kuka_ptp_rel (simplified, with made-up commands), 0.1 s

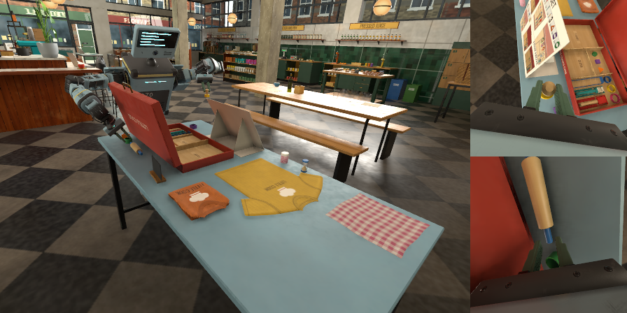R joints 126 61 -116 79 133 -60 3, 561 -362 57, 7 55 -83, -2 -84 -55, 27. L joints 151 65 -102 129 -101 65 -131, 514 238 290, 64 -22 -74, -33 -94 0, 25. Torso joints 358. Base. Camera 2028 -734 588, -70 58 -41, 63 78 4

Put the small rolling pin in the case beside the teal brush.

R: PTP_REL {A1 -0.23, A2 -0.35, A3 -0.03, A4 -0.19, A5 -0.03, A6 0.21, A7 0.36}
L: GRIP(11.0)
